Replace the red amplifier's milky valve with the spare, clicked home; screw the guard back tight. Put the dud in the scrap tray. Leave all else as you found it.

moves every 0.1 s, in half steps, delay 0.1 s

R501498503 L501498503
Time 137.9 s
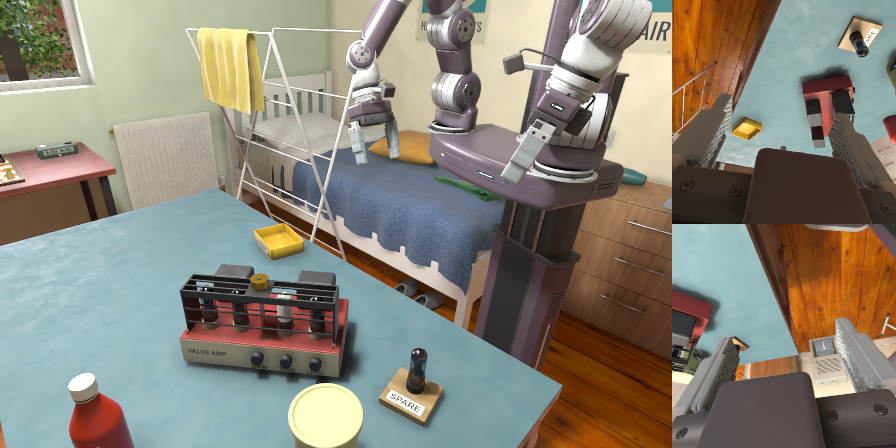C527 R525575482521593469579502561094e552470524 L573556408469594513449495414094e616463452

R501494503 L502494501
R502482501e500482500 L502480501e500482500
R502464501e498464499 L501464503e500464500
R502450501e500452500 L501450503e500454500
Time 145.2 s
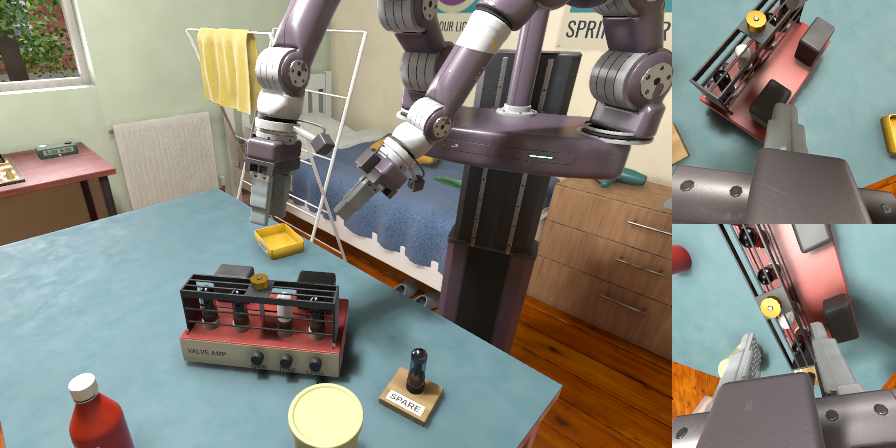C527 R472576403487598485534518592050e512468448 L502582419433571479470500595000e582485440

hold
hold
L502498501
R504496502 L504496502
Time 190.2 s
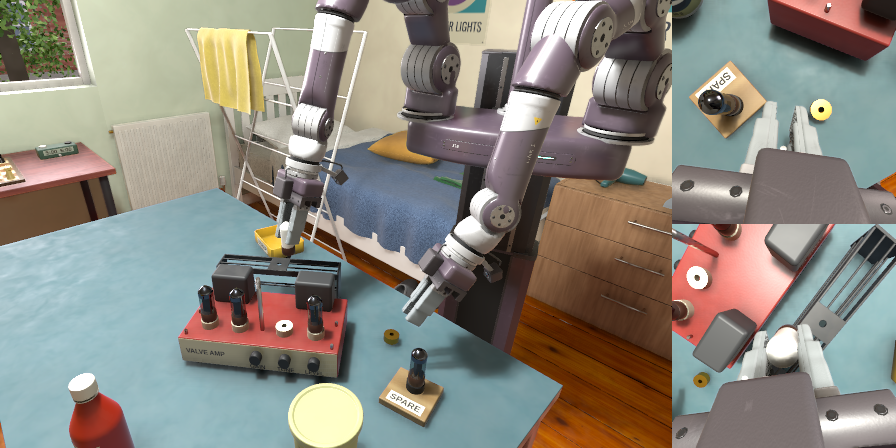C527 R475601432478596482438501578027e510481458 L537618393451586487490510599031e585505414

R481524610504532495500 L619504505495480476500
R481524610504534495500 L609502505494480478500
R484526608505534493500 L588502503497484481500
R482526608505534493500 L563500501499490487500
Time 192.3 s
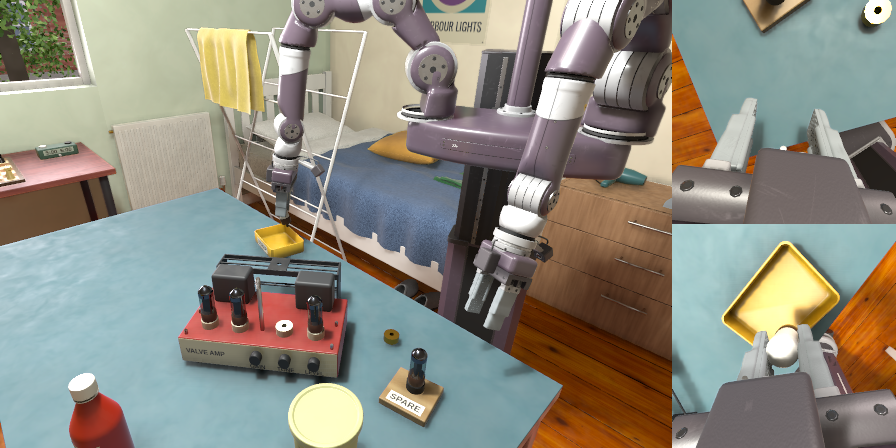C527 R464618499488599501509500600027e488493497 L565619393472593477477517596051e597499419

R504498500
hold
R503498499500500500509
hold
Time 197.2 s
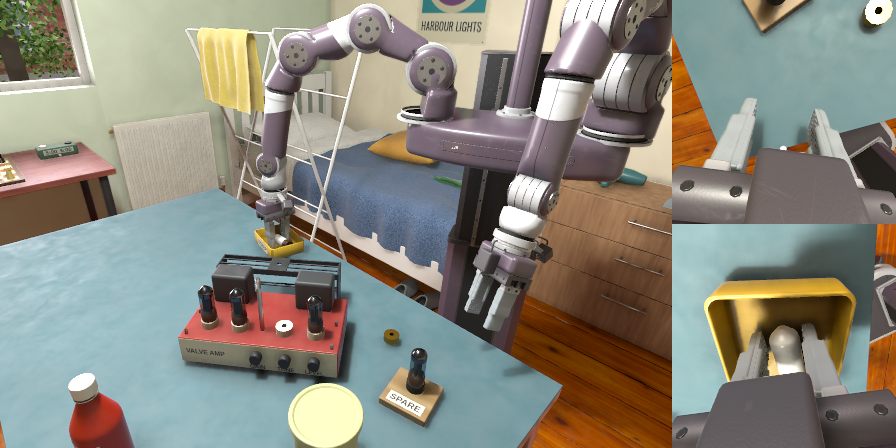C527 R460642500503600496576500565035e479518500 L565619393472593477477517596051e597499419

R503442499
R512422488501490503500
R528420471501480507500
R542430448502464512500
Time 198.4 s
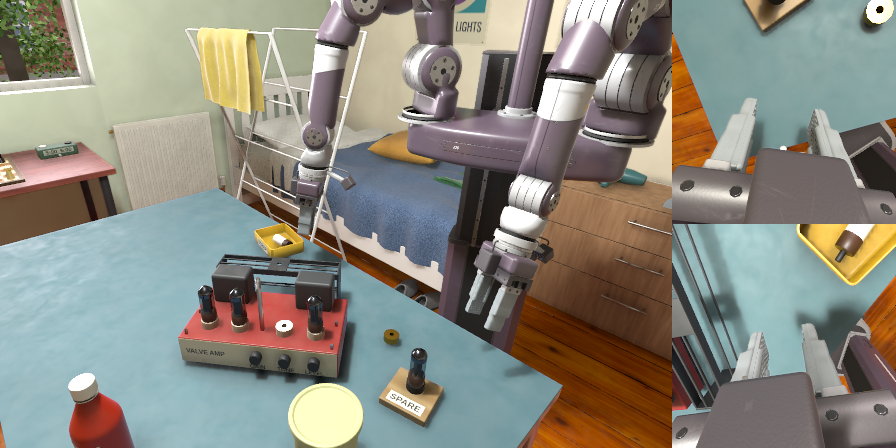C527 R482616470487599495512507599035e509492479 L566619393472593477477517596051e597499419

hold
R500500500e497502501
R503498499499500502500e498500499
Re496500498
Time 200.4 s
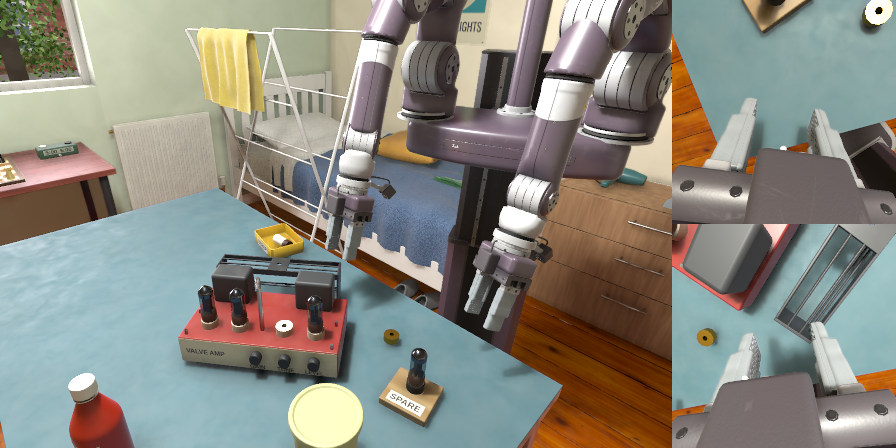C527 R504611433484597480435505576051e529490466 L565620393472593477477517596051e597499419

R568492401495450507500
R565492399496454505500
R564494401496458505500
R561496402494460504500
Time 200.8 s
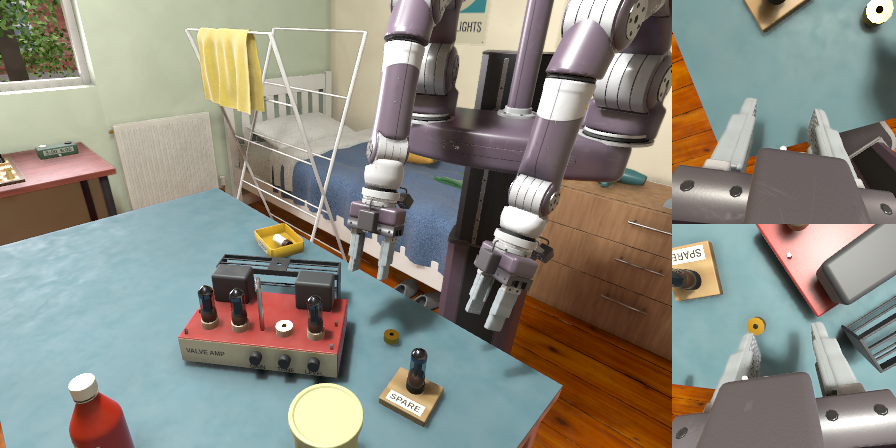C527 R517610412488595473413503550051e535491457 L566619393472593477477517596051e597499419

R561494402494462504500
R563492403494466504500
R560496406494470504500
R553508412495474502500
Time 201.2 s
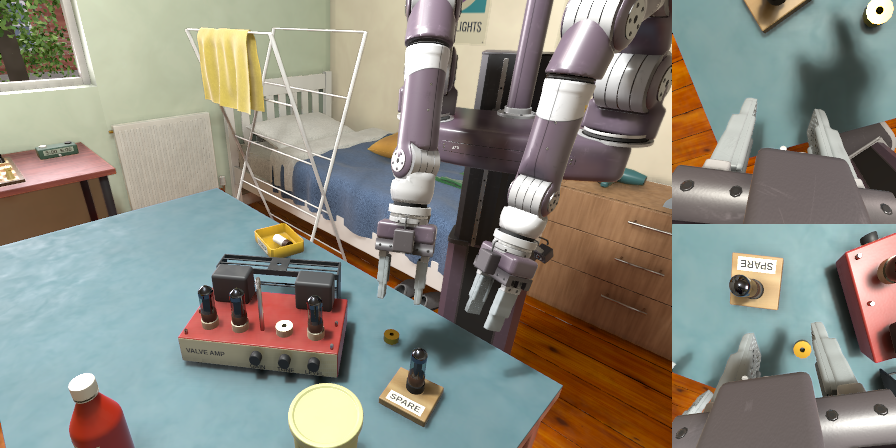C527 R529609392492594467403501526051e540492444 L565619393472593477477517596051e597499419

R540520426497480503500
R521528450497488501500
R507526475
R501514492
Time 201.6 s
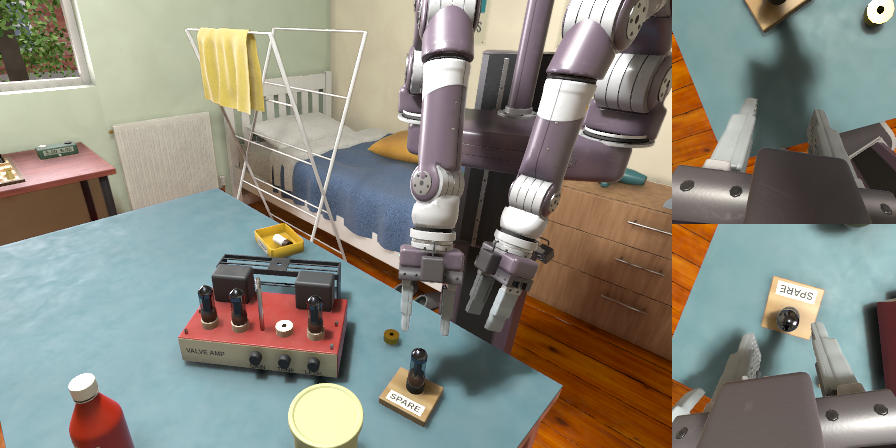C527 R535614378495594465401500514051e543497432 L566620393472593477477517596051e597499419

R500504500
hold
hold
hold
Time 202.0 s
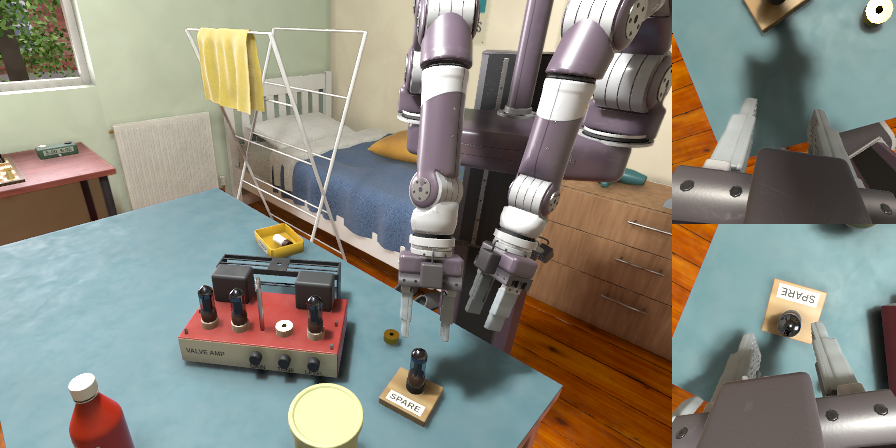C527 R535615378495593465401500514051e543499431 L566619393472593477477517596051e597499419

hold
R499498502
R498498504
hold
hold
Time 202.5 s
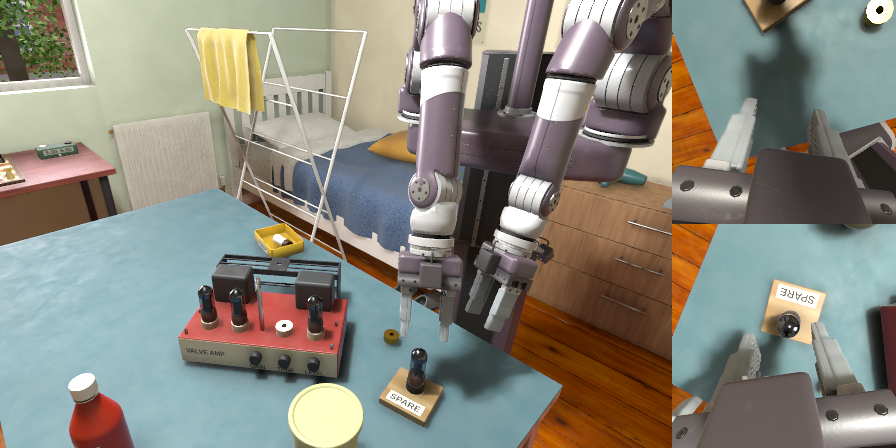C527 R535615378495593465401500514051e543499431 L565619393472593477477517596051e597499419

hold
R497522501
R493544501499498502488
R493552495
R496544490
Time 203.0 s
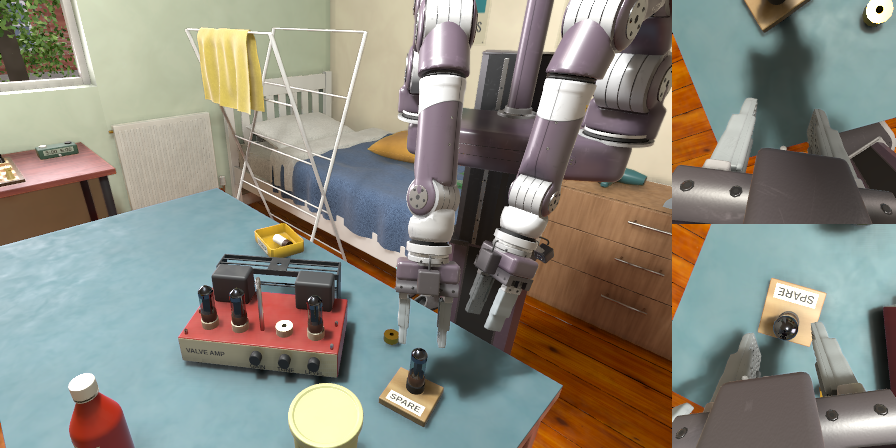C527 R534620378495593465401500514039e542504431 L566619393472593477477517596051e597499419

R499538487
R500530489
R501516494
R500504500
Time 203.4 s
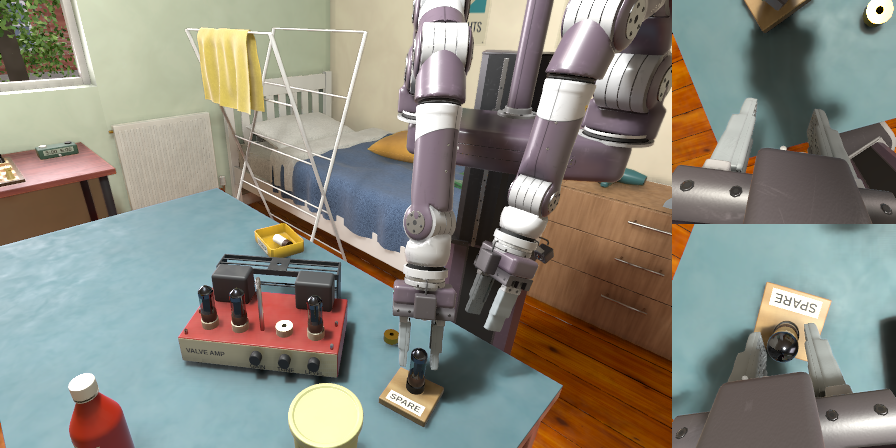C527 R534628375495593465401499513039e542513428 L565619393472593477477517596051e597499419

hold
R501498503
hold
R502498501500500500474
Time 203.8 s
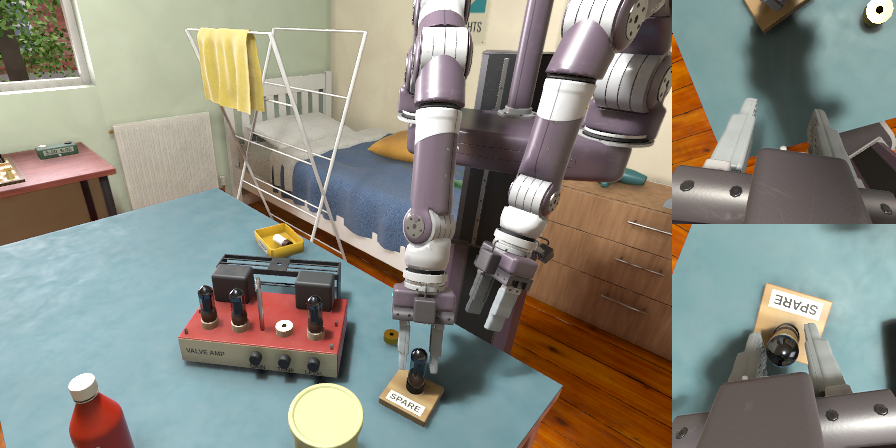C527 R533629375495593464401499513039e542514428 L566619393472593477477517596051e597499419

hold
R501498503
hold
hold
hold
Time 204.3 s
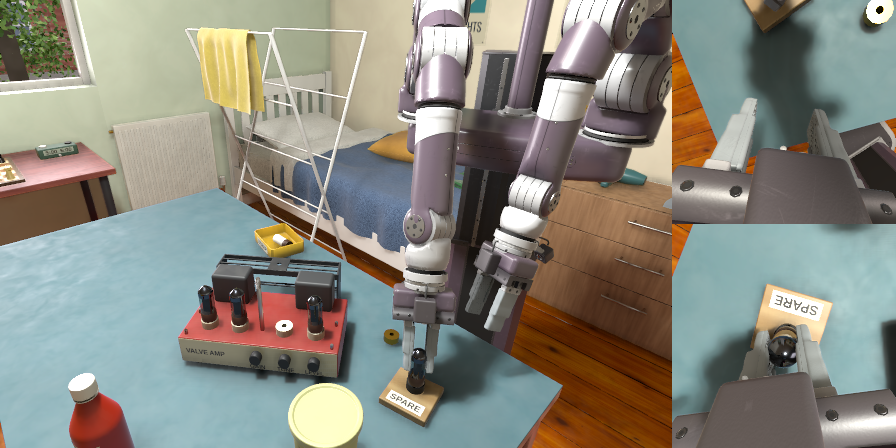C527 R533629375495593464401499513024e542514428 L566619393472593477477517596051e597499419

R501488503
R501474503
R501462503
R501456503
R501456503
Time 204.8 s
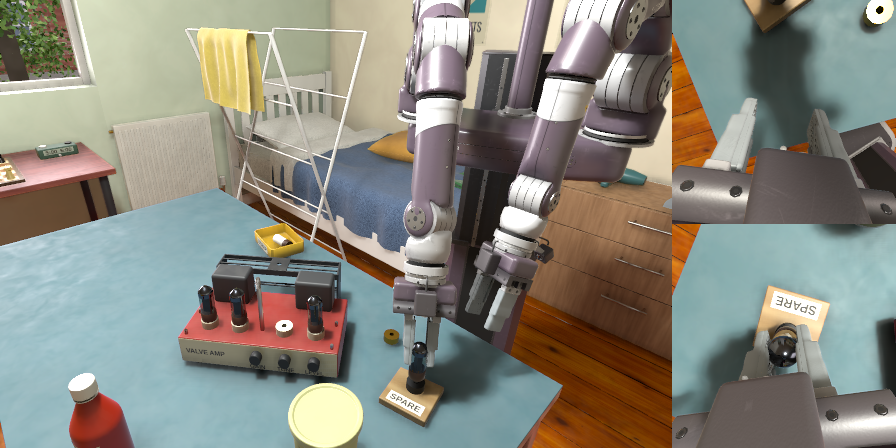C527 R533625375495593464401500513024e542509429 L565620393472593477477517596051e597499419

R501464503
R501480503
hold
hold
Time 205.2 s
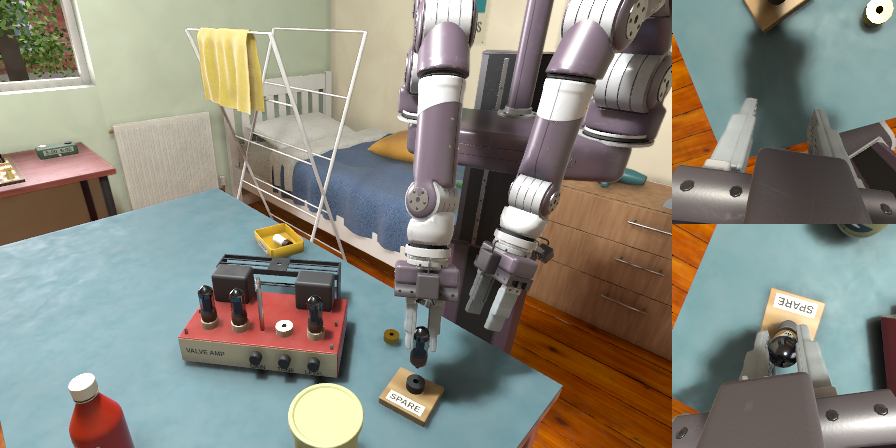C527 R533618375495593464401499513024e542502428 L566619393472593477477517596051e597499419

hold
R478478510500506500500
R453456519500514500500
R432440527500518500500
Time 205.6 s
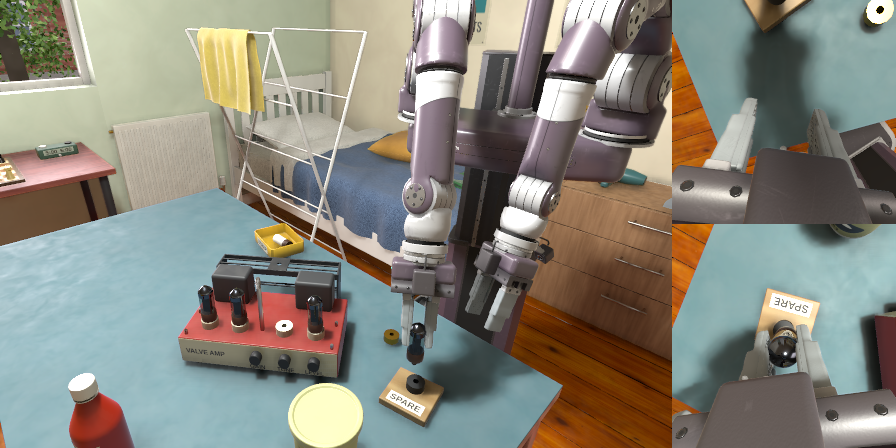C527 R530615376494593464401500516024e541501429 L566620393472593477477517596051e597499419

R420436535500522500500
R413434541500524500500
R409436544500526500500
R409442546502526501500
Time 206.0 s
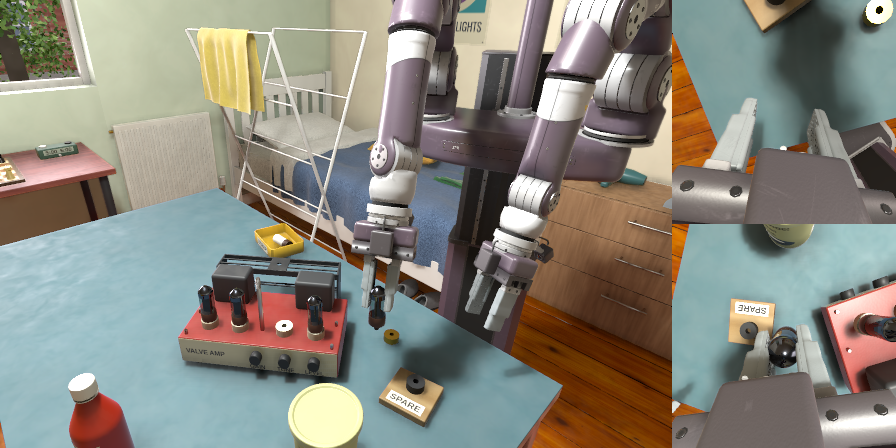C527 R514602383489593465405500531024e533488433 L565619393472593477477517596051e597499419

R408448548502526501500
R403456548502528501500
R399468548500528500500
R405492540499526502500
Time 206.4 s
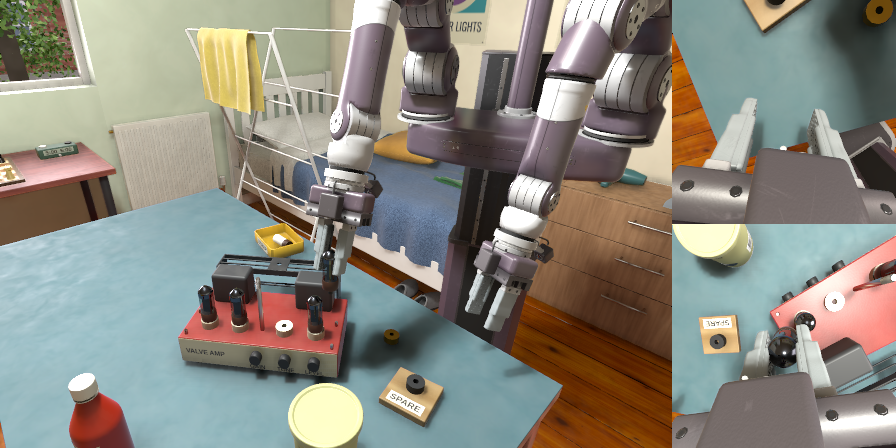C527 R495592392483593468413500549024e523477438 L565619393472593477477517596051e597499419

R415514527499522502500
R444528509501514503500
R473532497
R492520492
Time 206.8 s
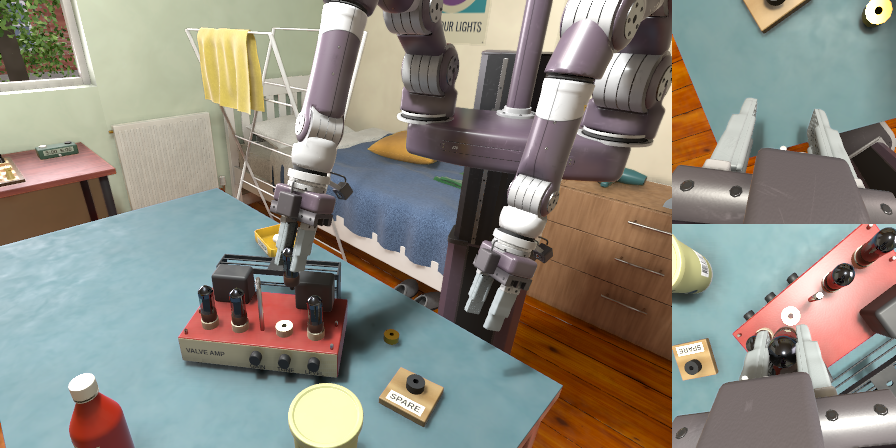C527 R480596396479593471419500559024e513479440 L565619393472593477477517596051e597499419

hold
hold
hold
hold
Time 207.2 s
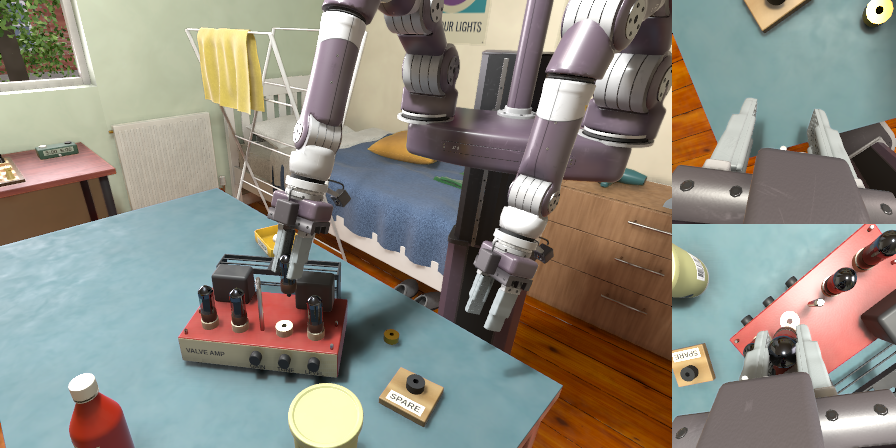C527 R479598395478593471420500559024e512482439 L565619393472593477477517596051e597499419

hold
hold
R504498502 L502498501
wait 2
R498520499
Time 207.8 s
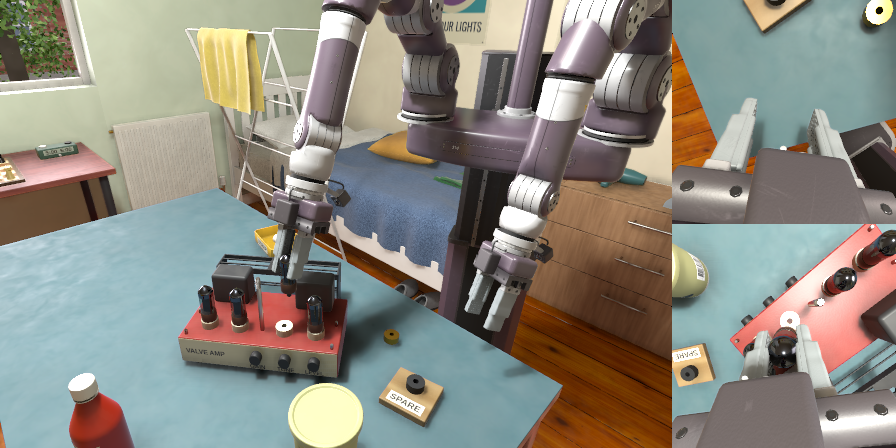C527 R479598395478593471420500559024e512482439 L565619393472593477477517596051e597499419

R493544495
R492552492
R492546492498500499500
R496538498
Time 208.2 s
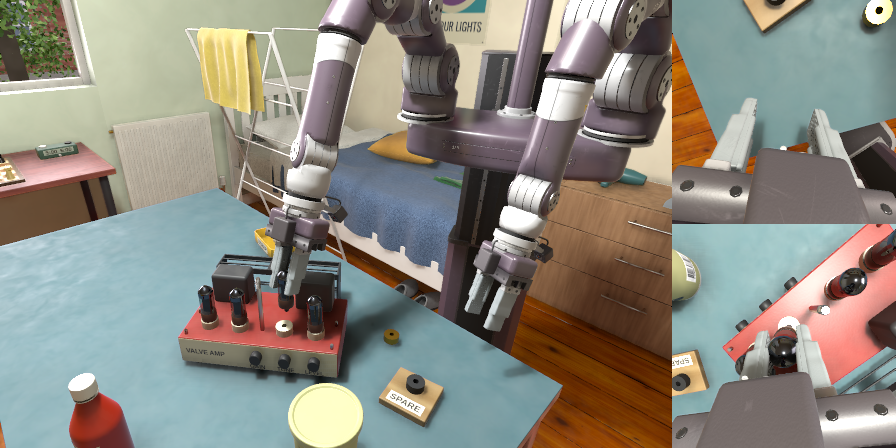C527 R478606394478593471420500559024e511490438 L565619393472593477477517596051e597499419

R499528502500500500500
R503518503
R504514502
R503512499
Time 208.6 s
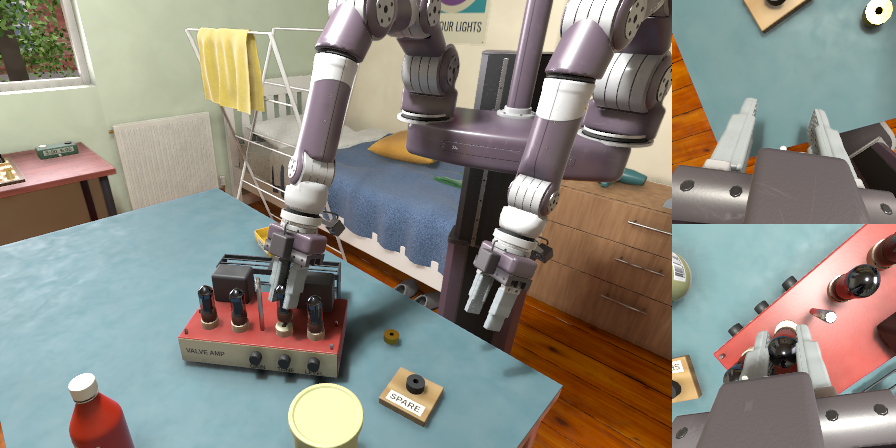C527 R477612394479593471420500559024e510496437 L565619393472593477477517596051e597499419

R504512502
hold
hold
hold
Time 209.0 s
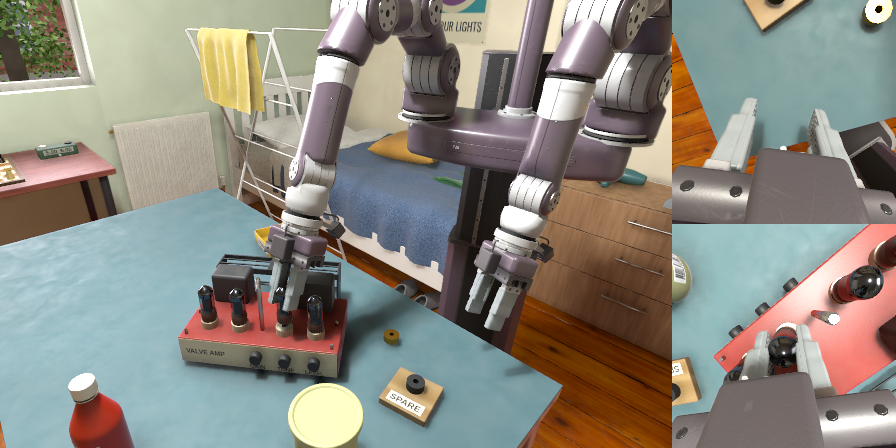C527 R477613393478593470420500559024e510498437 L566619393472593477477517596051e597499419

R503508503
R503504503
R503498503
R505494504
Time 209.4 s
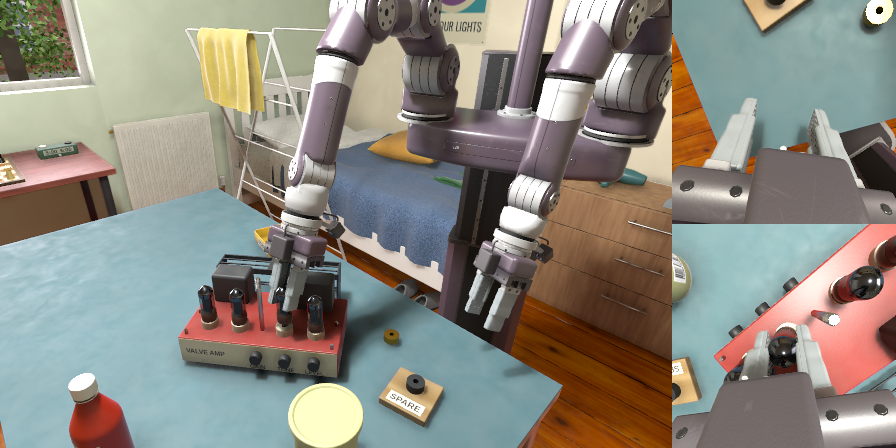C527 R477613393479593471420500559024e510497437 L565620393472593477477517596051e597499419

hold
R503494503
hold
hold
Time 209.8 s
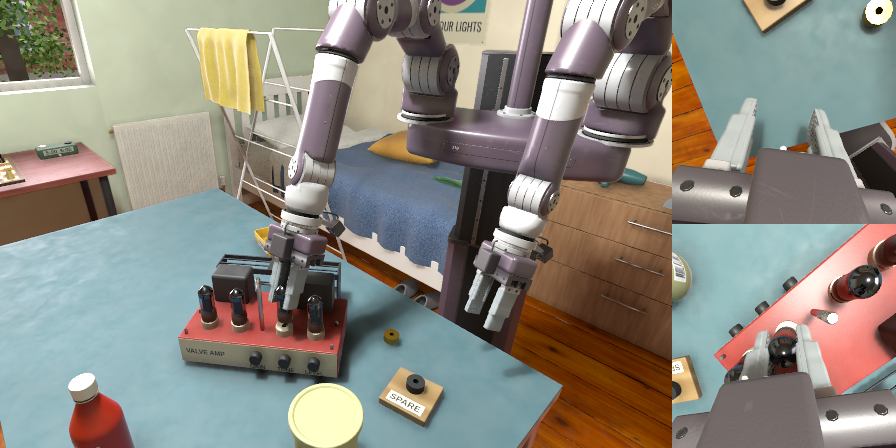C527 R477612394479593471420500559024e510496437 L565619393472593477477517596051e597499419

R502504501
R500508500497500501500
R502510501
R503514503
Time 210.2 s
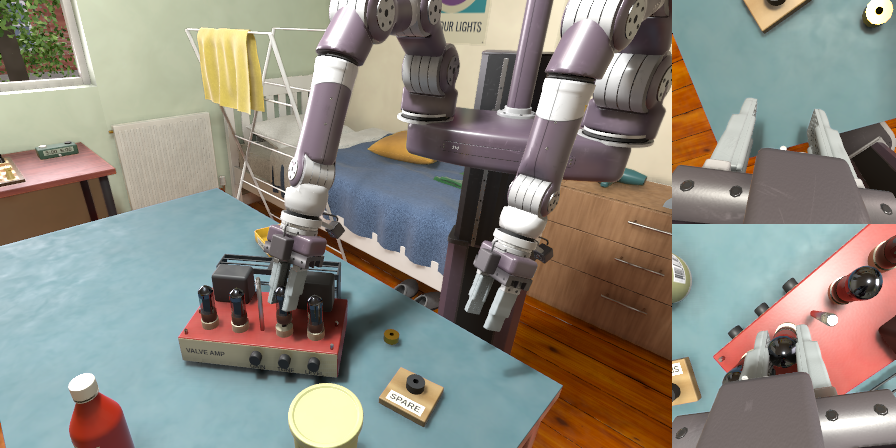C527 R477613393478593470420500559024e510498437 L565619393472593477477517596051e597499419

R503510503
hold
hold
hold
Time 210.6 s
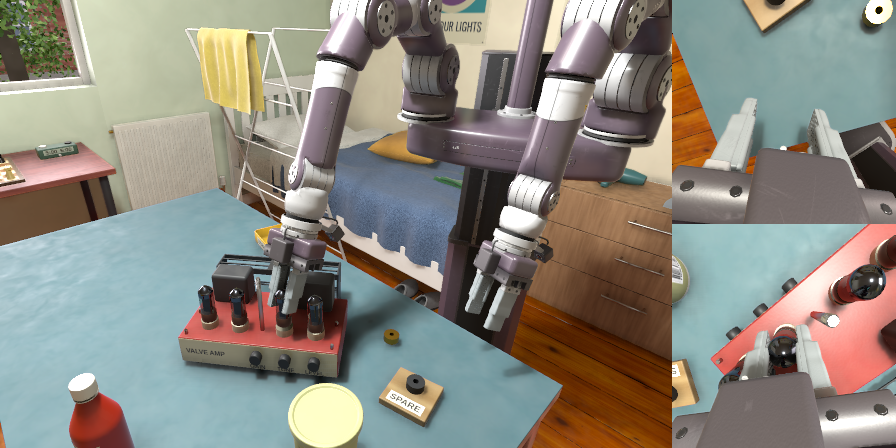C527 R477614393478593470420500559024e510500438 L565619393472593477477517596051e597499419

R504508502
R504512502
R504516502
R504520502
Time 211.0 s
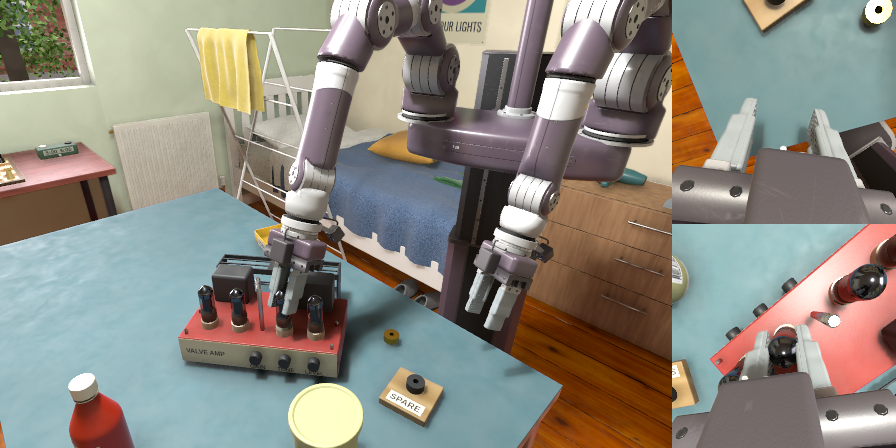C527 R477615393478593470420500560024e510500438 L566619393472593477477517596051e597499419

R504524502
R504524502
R503520503
hold
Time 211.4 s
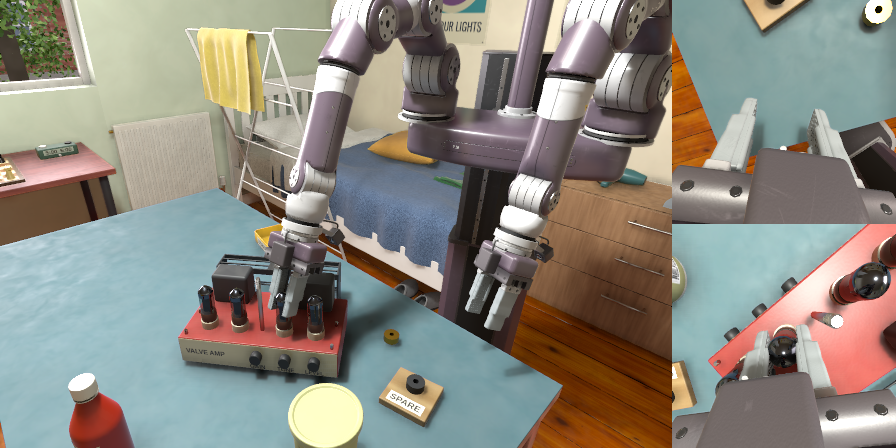C527 R477616393477593470420500560024e510502438 L566619393472593477477517596051e597499419

R503520503501500498500
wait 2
R503510503
R503504503
R503502503
